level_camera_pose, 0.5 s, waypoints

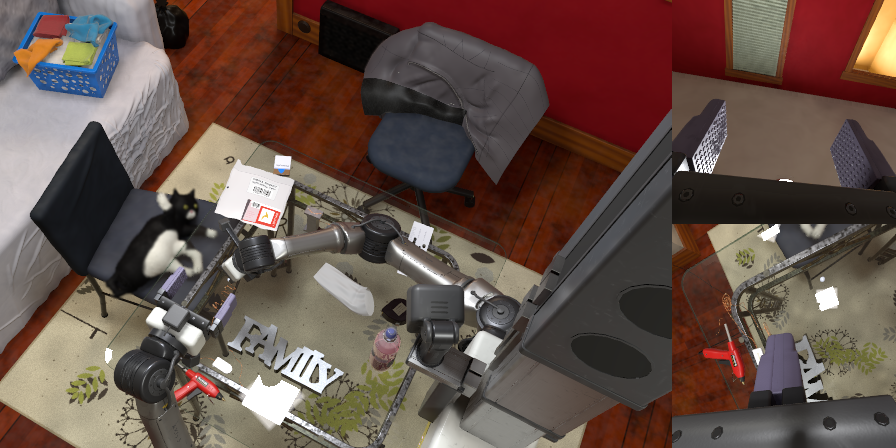R -183 1434 706, -42 88 22, 65 12 75, 0. L -173 1014 454, 46 0 89, -89 0 46, 94. Base. Camera 2482, 5 86 51, 100 -6 0
R454858427458588522565512575000 L457753364546500589411500546094 B500500500

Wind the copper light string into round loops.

R452842423444581516536507593000 L457754364
